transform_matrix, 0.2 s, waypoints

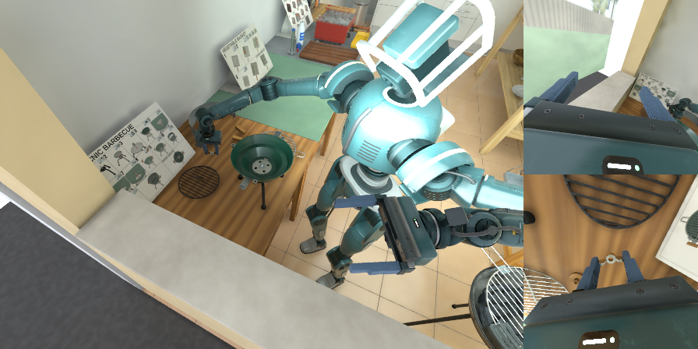R 558 -403 73, 1 -2 -100, 93 -37 1, 41. L 394 320 530, 95 -30 -7, -30 -95 1, 110. Base. Camera 602 455 941, -20 -59 -78, -95 32 0
right matrix: 0.369 0.930 0.007 0.558 0.929 -0.369 -0.019 -0.403 -0.015 0.013 -1.000 0.073; gripper: 0.041
left matrix: 0.070 -0.298 0.952 0.394 -0.012 -0.955 -0.298 0.320 0.997 0.009 -0.071 0.530; gripper: 0.110
base: 0.000 0.000 0.000

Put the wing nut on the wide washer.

right matrix: 0.210 0.978 0.003 0.548 0.978 -0.210 -0.008 -0.388 -0.007 0.004 -1.000 0.109; gripper: 0.031
